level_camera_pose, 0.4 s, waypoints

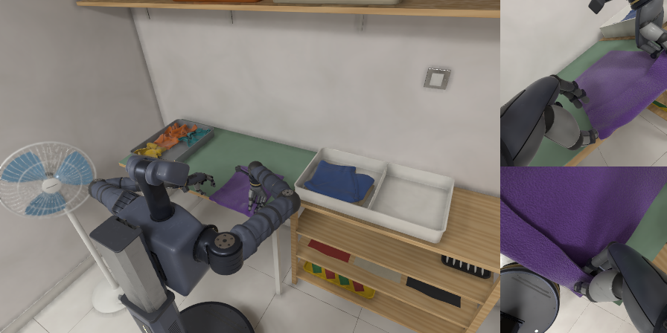R -96 1097 1116, -36 74 -56, 40 67 63, 0, tips 15 39 125, 22 53 126, 3 50 126, -13 47 122, -27 49 109. L -309 1037 1215, 35 92 16, -69 37 -62, 44, tips 15 -17 124, 24 -76 126, 6 -76 125, -10 -40 66, -21 -39 59. Base. Camera 1880, -6 60 80, 100 9 0
R476774529464574444540567563000t500500500i500500500m500500500r500500500l500500500 L423759554535592516431537438044t500500500i500500500m500500500r500500500l500500500 B500500500

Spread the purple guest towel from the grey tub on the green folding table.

Rt501519493i499491497m501495497 L423762546549580534449558437044t500499500l501500500
